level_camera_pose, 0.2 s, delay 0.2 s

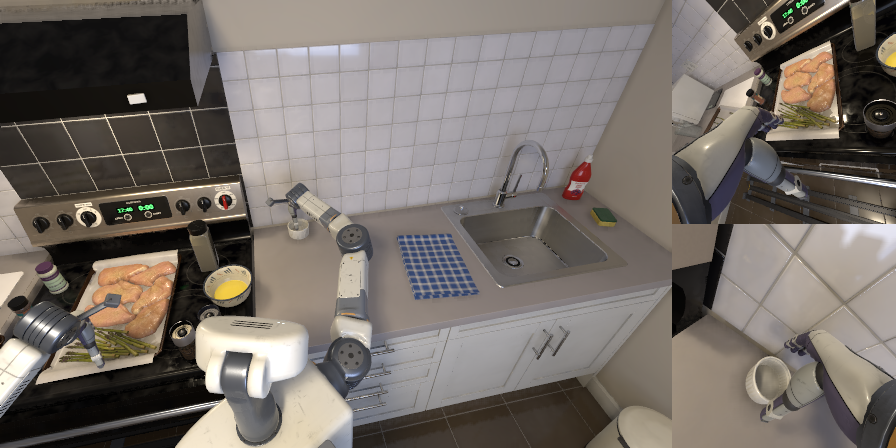R -186 872 1143, -2 100 9, -22 -9 97, 96, tips 15 -12 123, 21 105 124, 4 106 125, -12 107 121, -28 104 102. L -576 717 464, 0 100 0, 65 0 -76, 96, tips 15 12 123, 21 -106 124, 4 -106 125, -13 -107 122, -28 -104 102. Base. Camera 1878, -1 62 78, 100 2 0
R453718536498600509478491597096t500500500i500500500m500500500r500500500l500500500 L356679366500600500565500424096t500500500i500500500m500500500r500500500l500500500 B500500500

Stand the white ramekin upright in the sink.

R455718536498599510478490597096i500500501m501500500l500499500
